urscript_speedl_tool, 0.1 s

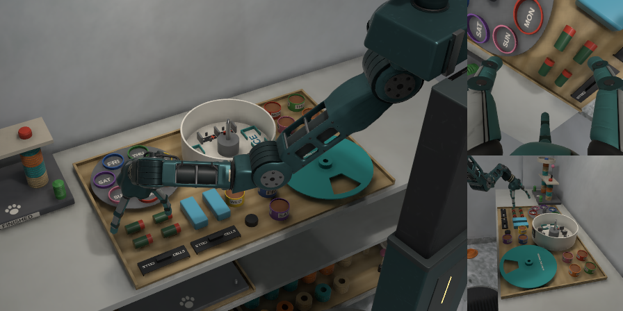R -247 1219 1164, -16 98 15, 46 21 -86, 148, tips 0 -84 153, 73 42 153, -73 42 153. Base. Camera 1333, 0 67 74, 100 0 0

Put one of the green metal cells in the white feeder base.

speedl(in_tool([0.003, 0.006, 0.029, 0.00, 0.00, 0.00]), a=5)
rq_move(0)
set_thumb([0.000, 0.000, 0.000])
set_index([0.000, 0.000, 0.000])
set_middle([0.000, 0.000, 0.000])
set_base([0.000, 0.000, 0.00])
